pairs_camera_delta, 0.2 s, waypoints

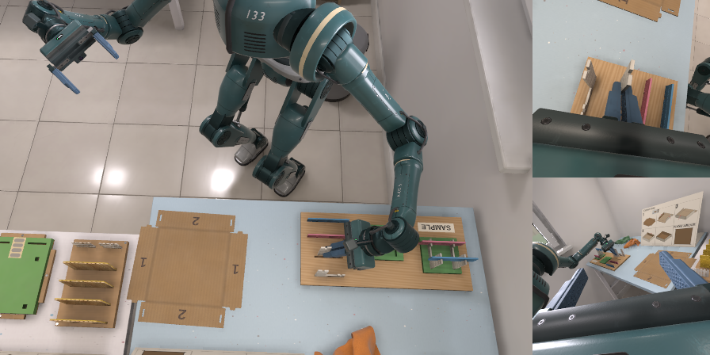R -398 -246 929, 71 67 -21, -70 70 -12, 110. L 159 190 1030, -65 30 69, -1 -92 39, 4. Base. Camera 1874, 0 -39 -92

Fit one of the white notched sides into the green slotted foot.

R: position x=+0 y=+0 z=+0 | L: position x=+23 y=-8 z=-7 rotation rx=+0.5 ry=-4.4 rz=-11.3 grip=-3
